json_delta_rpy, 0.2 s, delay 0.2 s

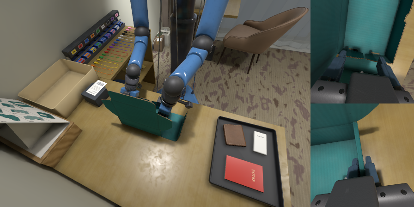R 569 -150 859, 59 -9 -80, -3 -100 9, 17. L 585 83 934, 1 -21 -98, -100 2 -1, 72. Base. Camera 927 215 1543, -53 -26 -81, -34 94 -8

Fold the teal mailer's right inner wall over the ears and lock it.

{"right": {"grip": 0.15}}
